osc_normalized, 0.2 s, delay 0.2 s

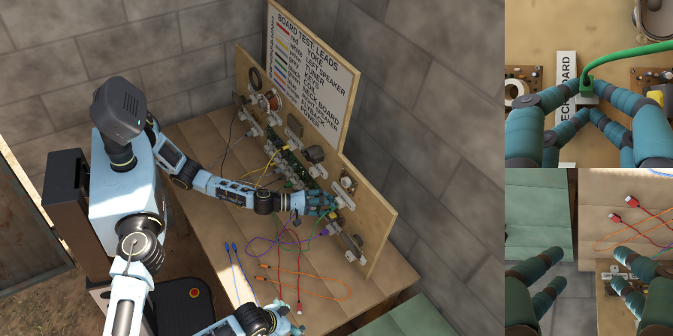R 409 -385 205, 54 20 -82, -34 94 0, 50, tips 19 -33 131, 19 33 131, -19 33 131, -19 -33 131. L 648 -48 233, 97 -26 2, 2 2 -100, 6, tips 18 9 129, 19 -13 131, -19 -3 130, -19 6 130. Base. Camera 218 -778 1318, 15 65 -75, 97 -22 0

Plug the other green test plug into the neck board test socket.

[0.000, 0.000, 0.000, 0.000, 0.000, 0.000, 0.10, 0.000, 0.000, 0.000, 0.000, 0.000, 0.000, 0.000, 0.000, 0.000, 0.000, 0.000, 0.000, -0.095, 0.034, 0.007, 0.000, 0.000, 0.000, 1.00, 0.000, 0.000, 0.000, 0.000, 0.006, -0.006, 0.000, 0.000, 0.000, 0.000, 0.000, 0.000, 0.000, 0.000, 0.000]
